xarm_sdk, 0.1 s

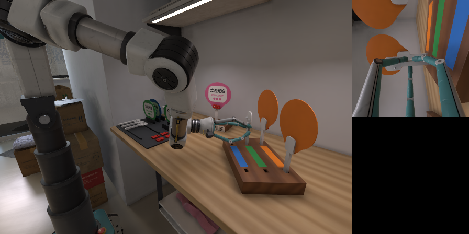R 638 -498 938, 72 -69 -8, 32 43 -85, 18, tips 0 -14 199, 12 6 198, -16 9 200. Base. Camera 5 -786 1209, 61 73 -31, 76 -65 -4
arm.set_servo_cartesian([638.3, -497.7, 938.1, -95.4, 31.6, -136.9])
arm.set_gripper_position(88)
arm.move_thumb(0.0, -14.5, 198.6)
arm.move_index(12.1, 6.1, 198.4)
arm.move_middle(-16.1, 8.8, 199.9)
base.move(0.0, 0.0, 0.0)

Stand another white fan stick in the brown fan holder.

arm.set_servo_cartesian([637.9, -497.6, 936.1, -95.8, 31.7, -137.1])
arm.set_gripper_position(79)
arm.move_thumb(0.0, -14.5, 198.8)
arm.move_index(11.7, 8.6, 198.4)
arm.move_middle(-12.4, 5.5, 198.5)
